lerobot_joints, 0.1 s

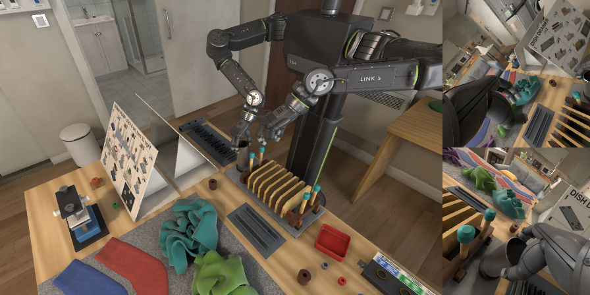R joints 85 18 -121 108 33 -64 119, 443 13 121, -1 15 -99, 100 0 -2, 51, tips 13 6 104, 20 69 105, 5 70 105, -9 36 47, -18 35 42. L joints 110 59 -114 112 78 -48 34, 509 202 313, 1 0 -100, -90 44 -1, 29, tips 13 -19 104, 20 -60 105, 5 -60 105, -8 -34 55, -18 -33 50. Torso joints 816. Base. Camera 938 545 734, -45 -62 -65, -80 60 -2
{"right_j1.pos": 85.3, "right_j2.pos": 17.8, "right_j3.pos": -120.9, "right_j4.pos": 108.3, "right_j5.pos": 33.3, "right_j6.pos": -63.6, "right_j7.pos": 118.6, "right_grip.pos": 63, "right_thumb_x.pos": 12.8, "right_thumb_y.pos": 6.1, "right_thumb_z.pos": 104.1, "right_index_x.pos": 19.9, "right_index_y.pos": 69.4, "right_index_z.pos": 105.0, "right_middle_x.pos": 5.0, "right_middle_y.pos": 69.6, "right_middle_z.pos": 105.2, "right_ring_x.pos": -8.7, "right_ring_y.pos": 36.2, "right_ring_z.pos": 47.3, "right_little_x.pos": -18.3, "right_little_y.pos": 35.1, "right_little_z.pos": 42.3, "left_j1.pos": 110.2, "left_j2.pos": 58.5, "left_j3.pos": -114.0, "left_j4.pos": 111.9, "left_j5.pos": 78.2, "left_j6.pos": -47.9, "left_j7.pos": 33.6, "left_grip.pos": 35, "left_thumb_x.pos": 12.6, "left_thumb_y.pos": -18.8, "left_thumb_z.pos": 104.4, "left_index_x.pos": 20.1, "left_index_y.pos": -60.1, "left_index_z.pos": 105.1, "left_middle_x.pos": 5.1, "left_middle_y.pos": -59.8, "left_middle_z.pos": 105.0, "left_ring_x.pos": -8.1, "left_ring_y.pos": -33.8, "left_ring_z.pos": 55.2, "left_little_x.pos": -18.3, "left_little_y.pos": -33.0, "left_little_z.pos": 49.6, "t1.pos": 816.0, "forward.pos": 0.0, "left.pos": 0.0, "turn_left.pos": 0.0}

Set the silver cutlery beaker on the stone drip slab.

{"right_j1.pos": 84.0, "right_j2.pos": 17.6, "right_j3.pos": -121.1, "right_j4.pos": 107.6, "right_j5.pos": 31.8, "right_j6.pos": -63.5, "right_j7.pos": 119.1, "right_grip.pos": 45, "right_thumb_x.pos": 13.6, "right_thumb_y.pos": 27.1, "right_thumb_z.pos": 101.9, "right_index_x.pos": 18.9, "right_index_y.pos": 59.5, "right_index_z.pos": 104.1, "right_middle_x.pos": 5.0, "right_middle_y.pos": 58.5, "right_middle_z.pos": 103.1, "right_ring_x.pos": -8.9, "right_ring_y.pos": 35.6, "right_ring_z.pos": 47.2, "right_little_x.pos": -18.0, "right_little_y.pos": 35.2, "right_little_z.pos": 42.2, "left_j1.pos": 110.2, "left_j2.pos": 58.6, "left_j3.pos": -114.0, "left_j4.pos": 111.9, "left_j5.pos": 78.2, "left_j6.pos": -47.9, "left_j7.pos": 33.5, "left_grip.pos": 36, "left_thumb_x.pos": 12.7, "left_thumb_y.pos": -18.9, "left_thumb_z.pos": 104.4, "left_index_x.pos": 20.1, "left_index_y.pos": -60.1, "left_index_z.pos": 105.0, "left_middle_x.pos": 5.2, "left_middle_y.pos": -59.7, "left_middle_z.pos": 105.0, "left_ring_x.pos": -8.2, "left_ring_y.pos": -33.8, "left_ring_z.pos": 54.5, "left_little_x.pos": -18.2, "left_little_y.pos": -33.2, "left_little_z.pos": 49.4, "t1.pos": 816.0, "forward.pos": -0.1, "left.pos": 0.1, "turn_left.pos": 0.0}
